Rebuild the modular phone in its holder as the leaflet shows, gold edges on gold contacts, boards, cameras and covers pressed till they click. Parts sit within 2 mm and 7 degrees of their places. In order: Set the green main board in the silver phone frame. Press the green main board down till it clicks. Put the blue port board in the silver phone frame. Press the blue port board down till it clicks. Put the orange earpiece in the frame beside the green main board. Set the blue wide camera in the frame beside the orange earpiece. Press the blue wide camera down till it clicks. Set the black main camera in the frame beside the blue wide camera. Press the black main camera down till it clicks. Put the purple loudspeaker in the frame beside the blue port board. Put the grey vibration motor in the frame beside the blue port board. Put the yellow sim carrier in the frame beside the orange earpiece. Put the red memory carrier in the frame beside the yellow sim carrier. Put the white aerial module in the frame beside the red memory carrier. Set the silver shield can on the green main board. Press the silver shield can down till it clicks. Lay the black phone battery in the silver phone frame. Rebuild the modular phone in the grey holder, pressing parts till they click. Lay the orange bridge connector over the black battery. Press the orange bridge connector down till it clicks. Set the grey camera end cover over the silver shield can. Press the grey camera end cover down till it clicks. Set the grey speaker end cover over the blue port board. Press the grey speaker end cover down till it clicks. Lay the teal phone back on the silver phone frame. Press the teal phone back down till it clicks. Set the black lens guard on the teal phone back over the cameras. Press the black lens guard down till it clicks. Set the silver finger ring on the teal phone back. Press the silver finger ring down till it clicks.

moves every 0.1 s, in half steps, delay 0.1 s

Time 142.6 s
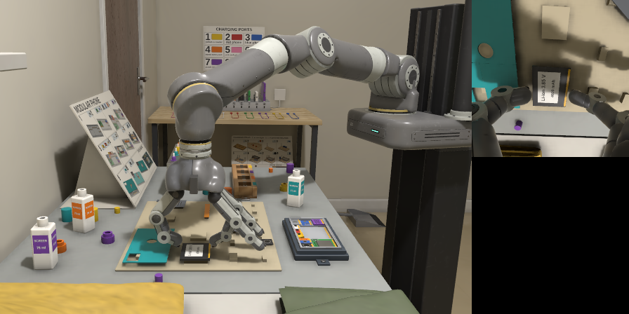C514 R482596462500600501600500503052t500461661i530625657m500536663r470622659e544505535

R500510500
R500506500
hold
R500502500
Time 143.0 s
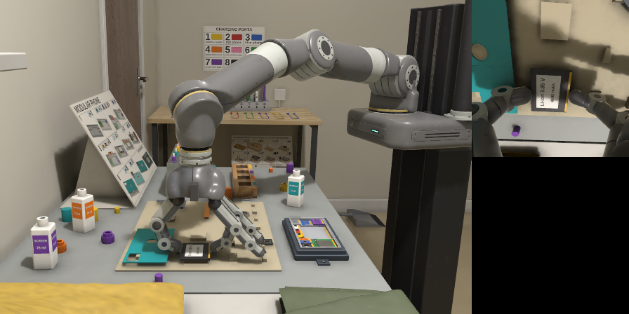C514 R482599462500600501600500503052t500461661i530625657m500536663r470622659e544506535

hold
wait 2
Rt500506497m500495497r500503498
hold
Rt500501499m500499500
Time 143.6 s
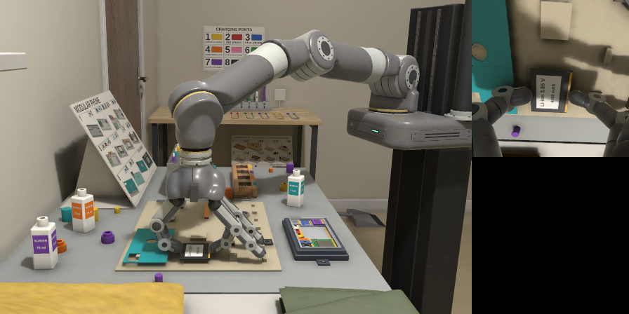C514 R482599462500600501600500503049t500463660i530625657m500535661r470623658e544506535

Rt500501499i500497503m500498500r500498502
Ri500493506m500497500r500493506
Rt500502499i500493506
Ri500492506m500497500r500492506
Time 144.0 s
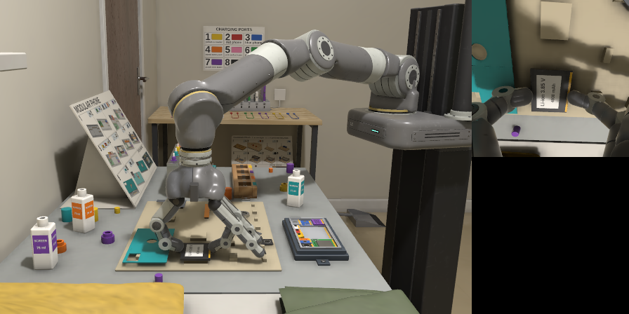C514 R482599462500600501600500503047t500463659i530621661m500534661r470620661e544506535

Ri500492506r500492506
Ri500492506r500492506
Ri500492505r500492505
R500500500r500495503
